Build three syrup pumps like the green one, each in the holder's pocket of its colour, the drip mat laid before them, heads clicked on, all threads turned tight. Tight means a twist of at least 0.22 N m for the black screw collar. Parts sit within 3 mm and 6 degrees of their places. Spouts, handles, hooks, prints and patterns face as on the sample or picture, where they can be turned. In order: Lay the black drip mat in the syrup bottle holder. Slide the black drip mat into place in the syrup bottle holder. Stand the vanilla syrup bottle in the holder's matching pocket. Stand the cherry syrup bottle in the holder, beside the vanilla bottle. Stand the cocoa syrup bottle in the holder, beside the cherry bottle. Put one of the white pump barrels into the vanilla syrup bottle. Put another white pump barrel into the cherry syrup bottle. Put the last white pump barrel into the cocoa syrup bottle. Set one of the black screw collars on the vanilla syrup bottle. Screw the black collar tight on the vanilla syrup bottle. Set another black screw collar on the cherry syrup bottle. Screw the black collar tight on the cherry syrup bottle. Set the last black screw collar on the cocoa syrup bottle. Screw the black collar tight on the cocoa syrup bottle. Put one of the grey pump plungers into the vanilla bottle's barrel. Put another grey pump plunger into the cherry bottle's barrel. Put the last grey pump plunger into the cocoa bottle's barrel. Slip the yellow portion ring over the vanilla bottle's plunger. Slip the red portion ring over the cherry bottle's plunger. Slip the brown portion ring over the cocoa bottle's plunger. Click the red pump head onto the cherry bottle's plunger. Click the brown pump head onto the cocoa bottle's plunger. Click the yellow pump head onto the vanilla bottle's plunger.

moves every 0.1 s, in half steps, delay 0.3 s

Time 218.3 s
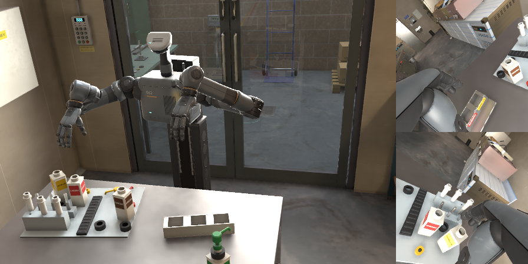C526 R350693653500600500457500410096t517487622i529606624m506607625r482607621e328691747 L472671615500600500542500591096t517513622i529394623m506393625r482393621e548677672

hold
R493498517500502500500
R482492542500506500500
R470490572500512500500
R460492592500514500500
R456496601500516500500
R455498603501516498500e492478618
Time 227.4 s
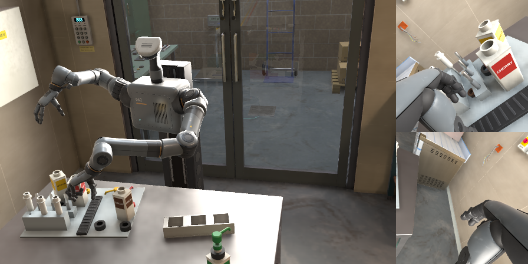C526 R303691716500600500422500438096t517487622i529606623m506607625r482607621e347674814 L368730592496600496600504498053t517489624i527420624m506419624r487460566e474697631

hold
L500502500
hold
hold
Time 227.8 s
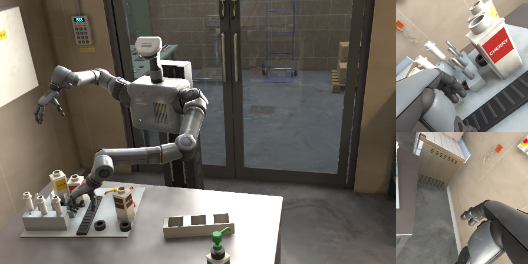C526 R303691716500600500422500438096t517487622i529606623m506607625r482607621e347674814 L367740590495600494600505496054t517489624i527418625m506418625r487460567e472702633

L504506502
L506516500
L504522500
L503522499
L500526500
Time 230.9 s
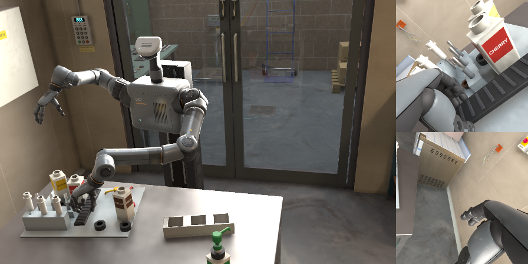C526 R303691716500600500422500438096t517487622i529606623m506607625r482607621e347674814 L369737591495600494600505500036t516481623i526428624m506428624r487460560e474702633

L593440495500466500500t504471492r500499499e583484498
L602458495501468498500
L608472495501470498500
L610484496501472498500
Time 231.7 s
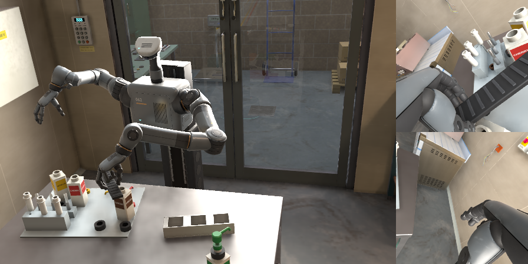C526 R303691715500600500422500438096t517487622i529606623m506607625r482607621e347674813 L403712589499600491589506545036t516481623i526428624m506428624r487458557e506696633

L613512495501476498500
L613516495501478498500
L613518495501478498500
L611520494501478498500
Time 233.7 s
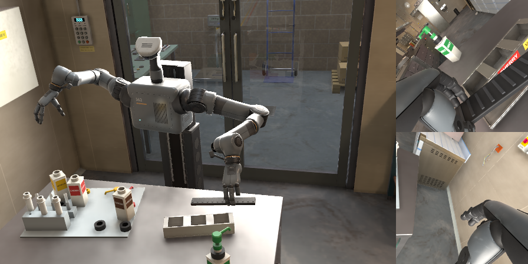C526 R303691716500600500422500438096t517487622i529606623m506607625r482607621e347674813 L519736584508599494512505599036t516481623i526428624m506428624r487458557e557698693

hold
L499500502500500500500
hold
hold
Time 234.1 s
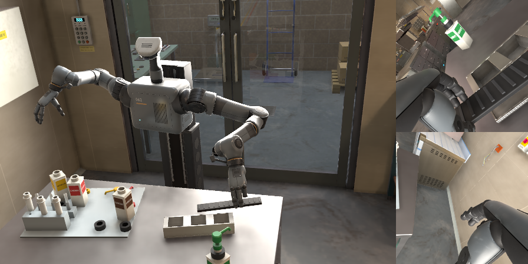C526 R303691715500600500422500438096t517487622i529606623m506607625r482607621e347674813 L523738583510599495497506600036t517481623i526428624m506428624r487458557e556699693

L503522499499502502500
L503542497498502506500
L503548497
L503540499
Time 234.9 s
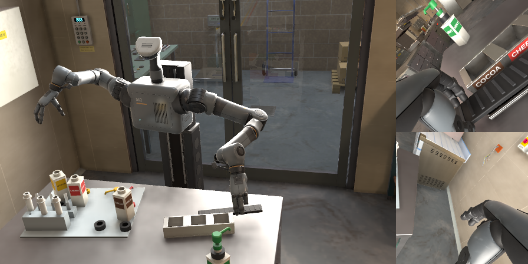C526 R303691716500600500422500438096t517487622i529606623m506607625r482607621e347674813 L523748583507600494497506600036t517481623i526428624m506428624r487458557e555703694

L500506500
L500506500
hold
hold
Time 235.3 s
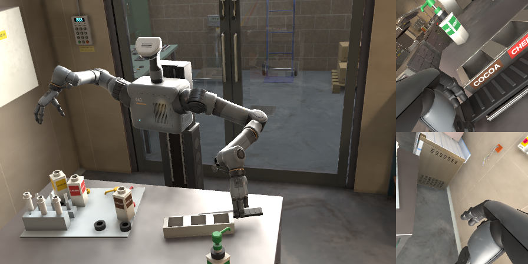C526 R303691716500600500422500438096t517487622i529606623m506607625r482607621e347674813 L523750582508600494497506600036t517481623i526428624m506428624r487458557e555704693

hold
Lt501485497i499507499m500507498
Lt499500500i500501500m500501500
Lt500501500i500499500m500499500
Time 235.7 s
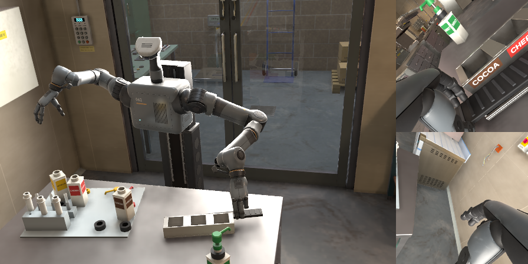C526 R303691716500600500422500438096t517487622i529606623m506607625r482607621e347674813 L523750582507600494497506600036t516481623i526428624m506428624r487458557e555704693

Lt500501500i500498500m500498500
Lt500501500i500498500m500498500
Lt500502500i500497500m500498500
Lt500503500i500496500m500496500r500501504
Lt501502500i500497500r500502506
Lt501500500r500502506
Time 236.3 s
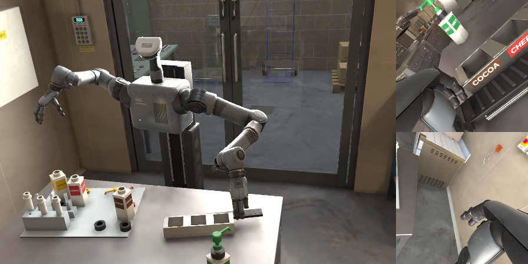C526 R303691716500600500422500438096t517487622i529606623m506607625r482607621e347674813 L523750582507600494497506600041t516483624i526426625m506426625r487458557e555704693

Lr500501505
Lt500499500r500500504
L499498502
L499490502
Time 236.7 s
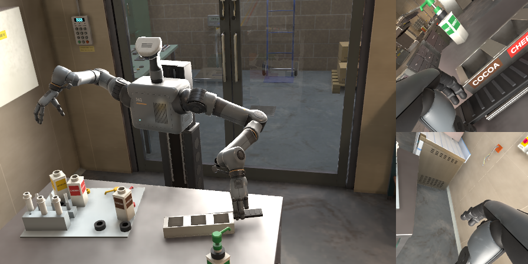C526 R303691716500600500422500438096t517487622i529606623m506607625r482607621e347674813 L523750582507600494497506600047t517485624i526422625m506422625r487460562e555704693

L500476500r500500501
L500470500e505484498
L500474500e505484498
L500484500
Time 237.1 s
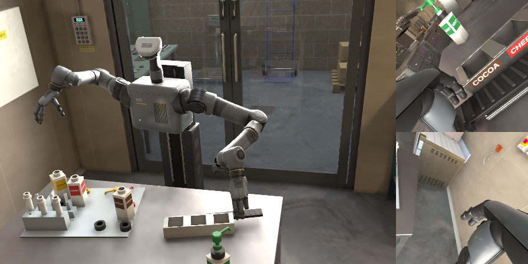C526 R303691716500600500422500438096t517487622i529606623m506607625r482607621e347674813 L523749582507600494497507600046t517485624i526422625m506422625r487460566e555704694

hold
L500498500
hold
hold
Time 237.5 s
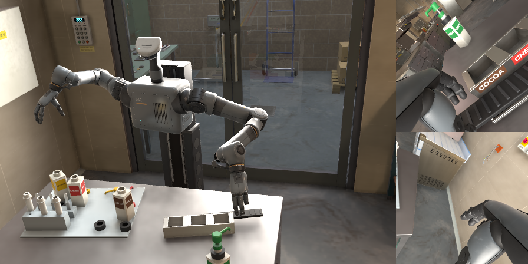C526 R303691716500600500422500438096t517487622i529606623m506607625r482607621e347674814 L523744582507600494497507600046t517485624i526422625m506422625r487460567e556702693

L522500505501500503500t500495500i500505500m500505500
L547500511503500503500
L570500518504500506500t500495500i500505500m500505500
L582498521506500507500t500496500i500505500m500505500
L590500524506500507500t500496500i500505500m500505500
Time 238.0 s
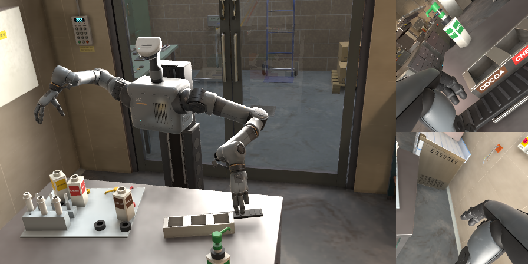C526 R303691716500600500422500438096t517487622i529606623m506607625r482607621e347674814 L525744582507600494498506600044t517484624i526423625m506422625r487460567e556701694

L586502523506500507500t500496500i500505500m500505500
L570514518505500504500t500496500i500505500m500505500
L551526513504500502500t500496500i500505500m500505500
L526530506502500501500t500495500i500505500m500505500
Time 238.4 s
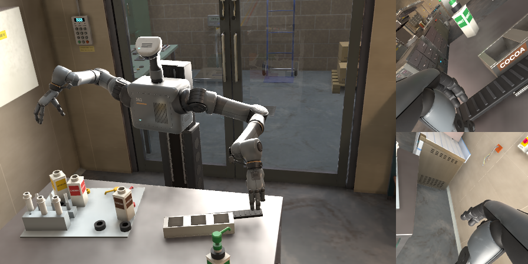C526 R303691716500600500422500438096t517487622i529606623m506607625r482607621e347674814 L541744587502600498498502600032t517478624i526430625m506429625r487460567e557700702

L506530502t500495500i499505500m500506500
L481518499t500495500i499505500m500506500
L460506498t500495500i499505500m500506500
L446500499t500495500e500500496
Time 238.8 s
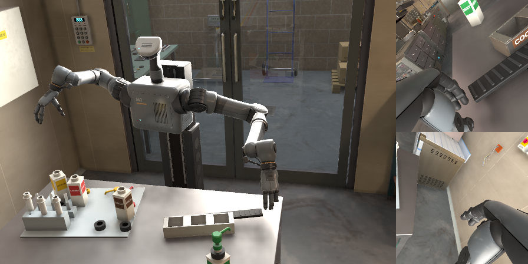C526 R303691716500600500422500438096t517487622i529606623m506607625r482607621e347674813 L553749590499600500498500600021t517474624i525436625m506435625r487460567e557701705

L442500498t500495500
L441500497t500497499i500503499m500502499
L440500499t501491497i500505498m500505498r500500498
L442500500t500499500i500501500m500499500r500499500
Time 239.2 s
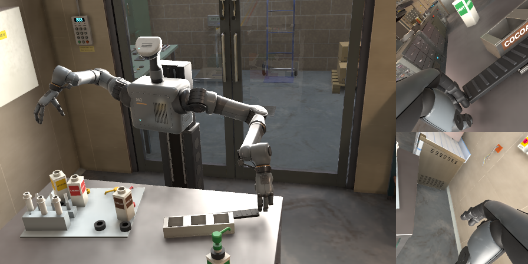C526 R303691716500600500422500438096t517487622i529606623m506607625r482607621e347674813 L546751590499600500498500600009t517468624i525442625m506442625r487460567e557702704

L442500498i500498501m500498501r500500501
L442500498m500497501r500500501
L442500498
L451500499
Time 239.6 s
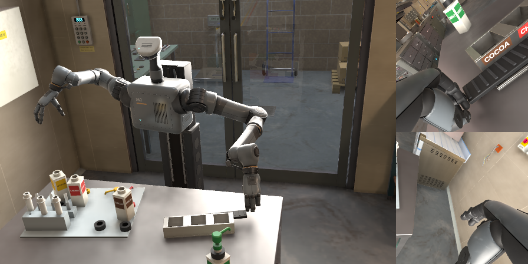C526 R303691716500600500422500438096t517487622i529606623m506607625r482607621e347674814 L533751589499600500498500600000t518461622i524445624m506446624r487460566e556703702

L461500499e499498487
L481500499
L494500500
hold
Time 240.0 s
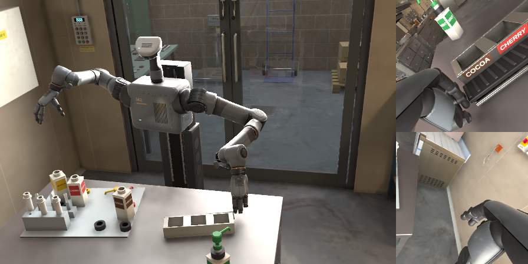C526 R303691716500600500422500438096t517487622i529606623m506607625r482607621e347674814 L521751589500600500498500600005t517464624i524443625m506443625r487460567e555705698

hold
L508492501
L515482500
L511460500
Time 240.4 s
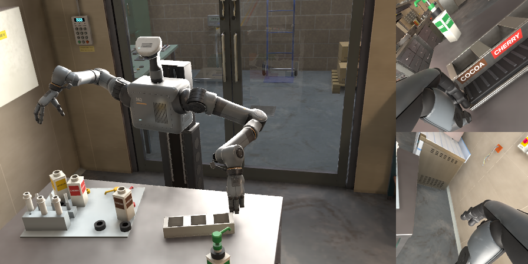C526 R303691716500600500422500438096t517487622i529606623m506607625r482607621e347674814 L519751589500600500498500600005t517464624i524443625m506443625r487460567e555705697

L504438500
L500416500
L500402500
L500394500
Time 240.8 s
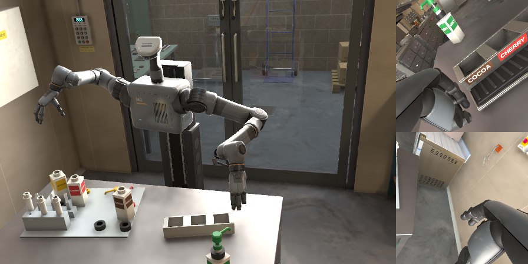C526 R303691716500600500422500438096t517487622i529606623m506607625r482607621e347674814 L521745589499600500498500600005t517464624i524443625m506443625r487460567e556703698

L500394500e506468476
L500392500
L500392500
L498392499
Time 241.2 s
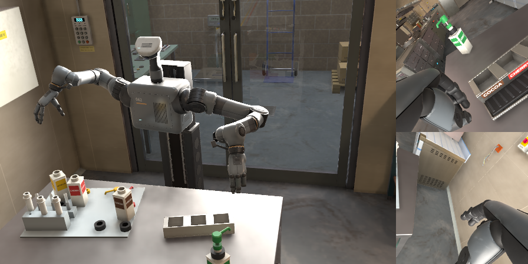C526 R303691716500600500422500438096t517487622i529606623m506607625r482607621e347674814 L521724589499600500498500600005t517464624i524443625m506443625r487460567e557699695

L498396499
L501404498
L501418498e498460473
L500438500
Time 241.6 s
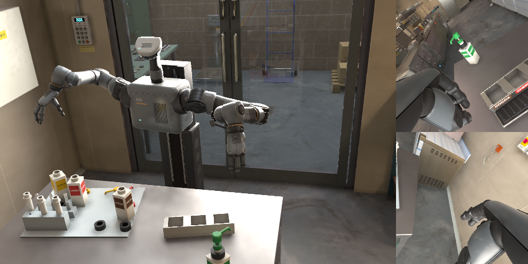C526 R303691716500600500422500438096t517487622i529606623m506607625r482607621e347674813 L521701589499600500498500600005t517464624i524443625m506443625r487460567e557692689

L500460500
L502478501
hold
hold
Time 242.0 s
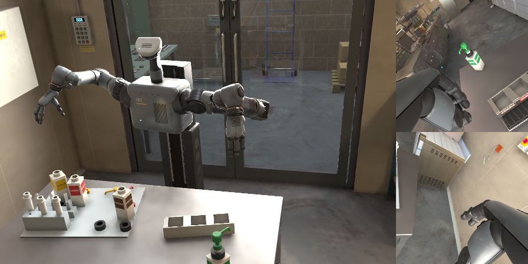C526 R303691716500600500422500438096t517487622i529606623m506607625r482607621e347674813 L521685590499600500498500600005t517464624i524443625m506443625r487460567e557685683

hold
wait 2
R500494500e500494500 L500496500e500494500
R500484500e500484500 L500486500e500484500
R500474500e500472500 L500474500e500472500
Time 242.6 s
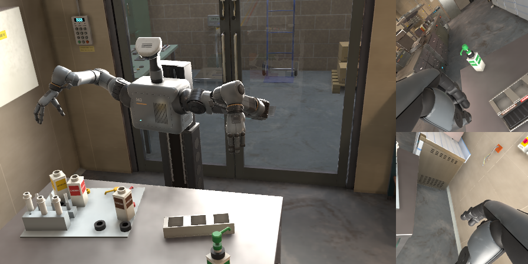C526 R303691716500600500422500438096t517487622i529606623m506607625r482607621e347674813 L521683590499600500498500600005t517464624i524443625m506443625r487460567e557684682

R500466500e500464500 L500464500e500464500
R500456500e498460499 L500454500e499458497
R500448500e496456498 L500446500e499452497
R500446500e498454499 L500446500e499450497
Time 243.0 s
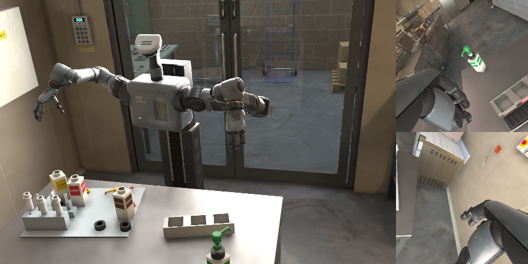C526 R303687716500600500422500438096t517487622i529606623m506607625r482607621e347671813 L521679589499600500498500600005t517464624i524443625m506443625r487460567e557681682

R499448502e498452499 L500450500e500452500
R499454502e500454500 L500456500e500454500
R500458500e502454501 L500458500e499456502
R500454500e500454500 L500454500e500454500
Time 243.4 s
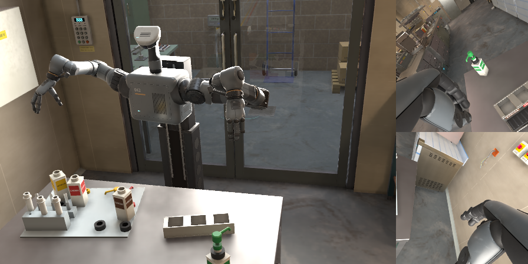C526 R303676715500600500422500438096t517487622i529606623m506607625r482607621e346662813 L521668589499600500498500600005t517464624i524443625m506443625r487460567e556671681

R500454500e500454500 L500454500e500454500
R500456500e500454500 L500454500e500456500
R500458500e502454501 L500456500e500456500
R500460500e500458500 L500460500e500460500
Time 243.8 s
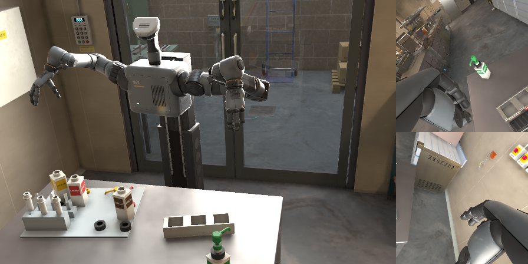C526 R303665716500600500422500438096t517487622i529606623m506607625r482607621e346652813 L521658589499600500498500600005t517464624i524443625m506443625r487460567e556661681

R500456500e500458500 L500458500e500458500
R500460500e500460500 L500460500e500460500
R500460500e500460500 L500460500e500460500
R500458500e500458500 L499460502e499458502
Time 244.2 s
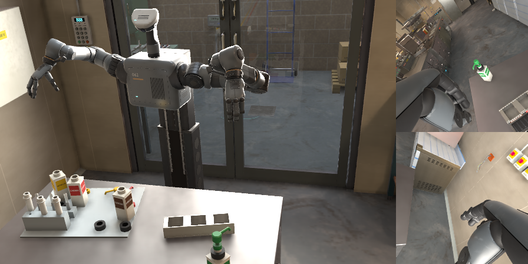C526 R303656716500600500422500438096t517487622i529606623m506607625r482607621e346642813 L521649589499600500498500600005t517464624i524443625m506443625r487460567e556651681

R500456500e500456500 L499456502e500456500
R500458500e500458500 L500456500e500456500
R500460500e500458500 L500460500e500458500
R500468500e503458503 L500468500e500462504
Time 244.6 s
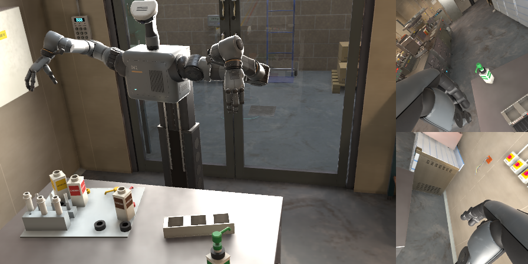C526 R303647716500600500422500438096t517487622i529606623m506607625r482607621e346633813 L521640590499600500498500600005t517464624i524443625m506443625r487460567e556642681

R500478500e505466504 L500478500e501470503
R500488500 L500490500
R502496501
R500498500
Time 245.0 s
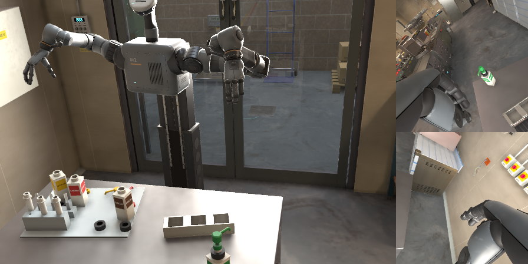C526 R303640715500600500422500438096t517487622i529606623m506607625r482607621e346624813 L521632589499600500498500600005t517464624i524443625m506443625r487460567e557633682

hold
hold
L500498500
B500500503
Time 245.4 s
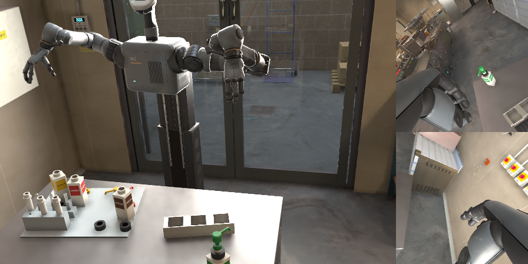C526 R303639716500600500422500438096t517487622i529606623m506607625r482607621e347622814 L521631589499600500498500600005t517464624i524443625m506443625r487460567e557632682

B501500510
B501500521
R499498497 L503500499 B502500531
B503500540
L504500502 B503500548
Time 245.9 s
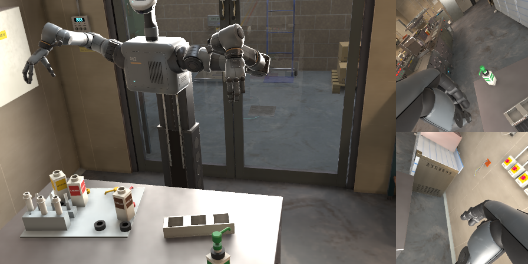C526 R304639713500600500423500437096t517487622i529606623m506607625r482607621e346622813 L523631591499600500497500600005t517464624i524443625m506443625r487460567e557632683

R502500496 B503500555
B504500561
B505500567
L502500501 B505500573
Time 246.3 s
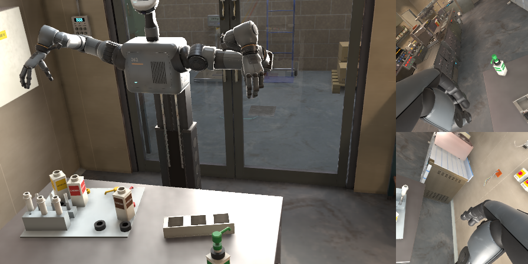C526 R308639694500600500431500427096t517487622i529606623m506607625r482607621e338622800 L542631601499600500484500599005t517464624i524443625m506443625r487460567e563632695

B505500577
B505500581
B506500583
R502498501 B506500584
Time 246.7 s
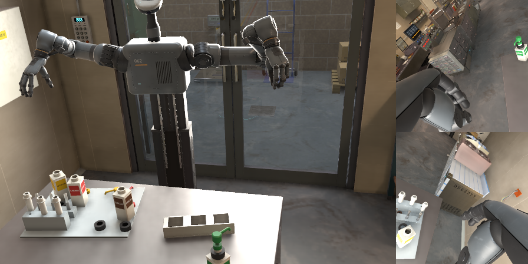C526 R320639666500600500447500415096t517487622i529606623m506607625r482607621e329622776 L568631622499600500465500594005t517464624i524443625m506443625r487460567e569632717

B506500584
B505500581
B505500579
R499500502 B505500576
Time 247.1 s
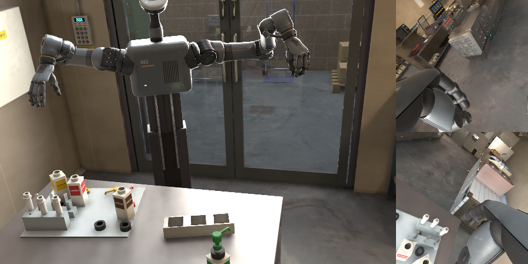C526 R342639636500600500469500405096t517487622i529606623m506607625r482607621e323622745 L593631653499600500443500582005t517464624i524443625m506443625r487460567e571632746

B505500571
B504500564
B504500558
B504500550
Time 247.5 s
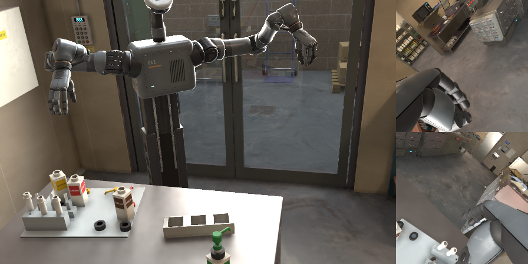C526 R368639613500600500492500400096t517487622i529606623m506607625r482607621e325622715 L609631688499600499426500567005t517464624i524443625m506443625r487460567e566632773

R497500501 L498498499 B503500542
L499498497 B502500533
R497500501 B502500524
L498500499 B501500514
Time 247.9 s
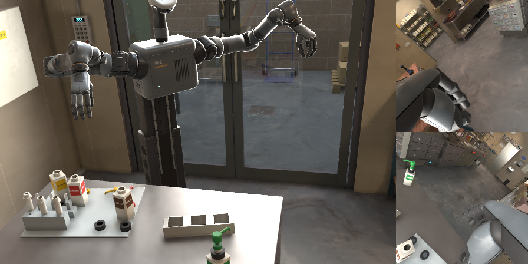C526 R390639601500600500509500400096t517487622i529606623m506607625r482607621e331622693 L615631714499600499416500554005t517464624i524443625m506443625r487460567e558632793

R497500501 L499500497
L499500497
R497500501
hold
